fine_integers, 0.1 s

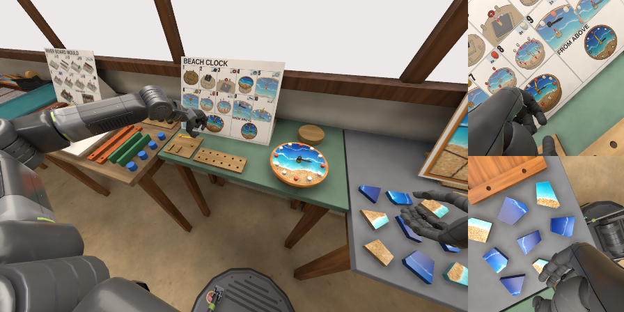R 435 -270 900, 71 34 -61, -55 -26 -79, 20, tips 15 30 125, 21 65 125, 4 65 125, -13 65 121, -27 67 109. L 551 363 843, 4 -1 -100, -99 13 -4, 8, tips 18 -31 106, 18 -63 108, 6 -43 74, -10 -40 66, -21 -39 60. Base. Camera 158 32 1252, 59 29 -75, 37 -93 -7
43547,-27031,89955,-19478,12266,-5981,2016,1536,2953,12459,2109,6472,12505,448,6467,12494,-1280,6490,12110,-2724,6656,10906,55109,36332,84332,-20582,23381,-486,750,1780,-3063,10647,1827,-6286,10817,602,-4341,7385,-959,-4039,6608,-2101,-3874,5969,0,0,0

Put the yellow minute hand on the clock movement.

43544,-27008,89963,-19470,12267,-5979,2057,1528,2922,12482,2105,6467,12506,451,6500,12459,-1282,6484,12113,-2703,6701,10904,55339,42006,83598,-19609,24125,-540,768,1785,-3057,10648,1844,-6256,10808,574,-4376,7368,-962,-4046,6612,-2078,-3866,5970,14,-3,1
